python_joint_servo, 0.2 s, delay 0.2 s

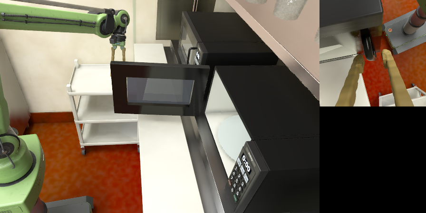R joints -32 11 108 -18 107 132, 561 230 1235, -11 -41 -90, -97 22 1, 36. Torso joints 296. Camera 492 -761 1898, 21 72 -66, 97 -23 6
arm.servo_j([-0.560, 0.187, 1.880, -0.321, 1.872, 2.308])
arm.gripper.move(0.036)
torso.move(0.296)

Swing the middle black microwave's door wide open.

arm.servo_j([-0.619, 0.239, 1.766, -0.302, 1.890, 2.367])
